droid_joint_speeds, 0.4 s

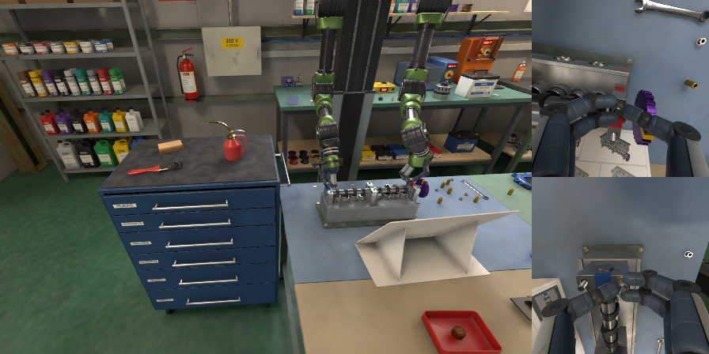R joints 9 -5 90 13 -46 161, 491 -267 153, 1 0 -100, -100 -9 -1, 1, tips 0 -9 129, 12 12 130, -12 7 130. L joints -24 12 70 -35 -100 -64, 488 107 153, -1 -2 -100, -6 100 -1, 4, tips 0 10 129, 12 -13 131, -12 -9 130. Torso joints 841. Base. Camera 1370 -577 802, -83 4 -56, 6 100 -2

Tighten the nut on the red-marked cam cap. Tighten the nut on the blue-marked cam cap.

[0.00, 0.00, -0.01, 0.00, 0.00, 0.00, 1.00, 0.000, 0.000, 0.000, 0.000, 0.000, 0.000, 0.000, 0.000, 0.000, 0.06, -0.37, 0.45, 0.10, 1.33, -1.84, 1.00, 0.000, -0.006, -0.003, 0.000, 0.006, -0.002, 0.000, 0.006, -0.001, 0.000, 0.000, 0.000, 0.000]
